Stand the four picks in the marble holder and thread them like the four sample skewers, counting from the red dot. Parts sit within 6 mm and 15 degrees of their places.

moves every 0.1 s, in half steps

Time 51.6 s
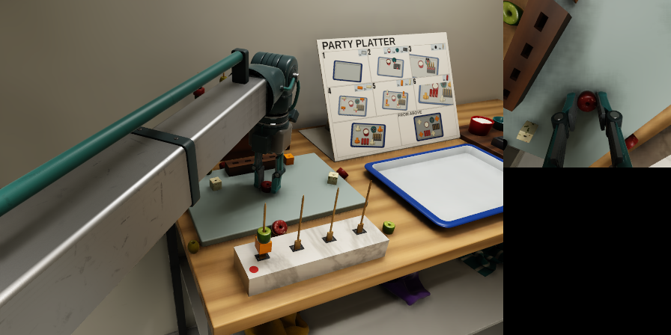C531 R510603406500600500587500451026e499547383

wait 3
R499472498
R499442492
R497412469
R496402442
R493408413
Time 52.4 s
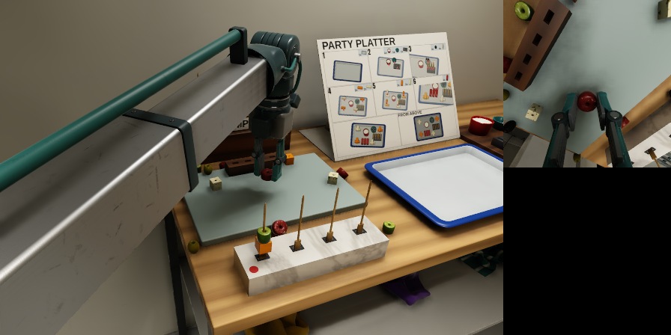C531 R509592402500600500587500451026e499538379

R493416394
R493422383
R492426381
R492426381
R492428379
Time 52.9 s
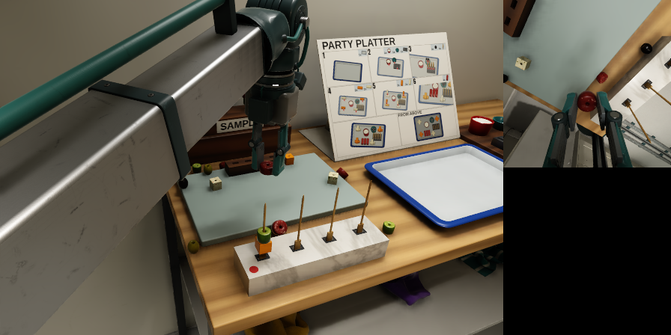C531 R508576380500600501587500451026e496524358

R493434377
R490444376
R491460384
R493474400
R496488431
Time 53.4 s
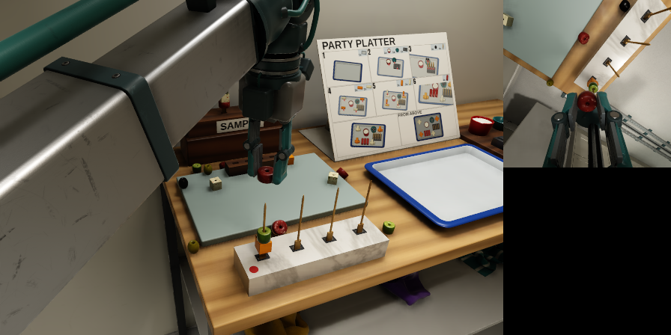C531 R506565356500600501587500451026e494515335

hold
hold
hold
hold
R500522500
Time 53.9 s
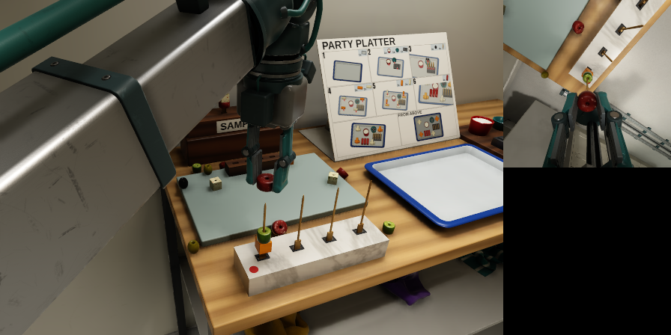C531 R506564351500600500587500451026e493515331

R500542500
R499550498
R500548500
R500556500
R500566500
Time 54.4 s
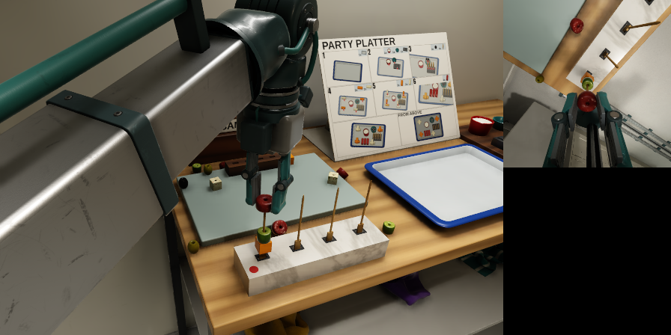C531 R506573351500600500587500451026e493522331

R500568500
R500558500500500500510
R500538500
hold
hold
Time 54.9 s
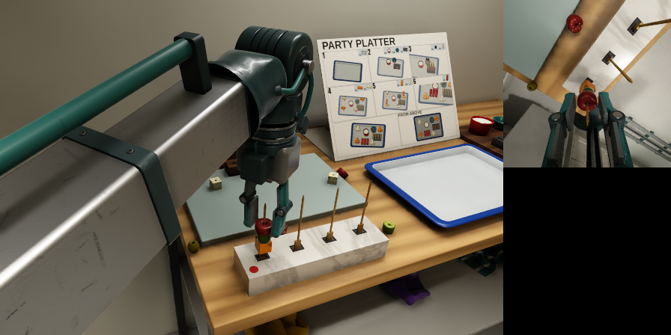C531 R506583351500600500587500451032e493531330

hold
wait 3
R500472500
R499442503
R494406507
R487394516
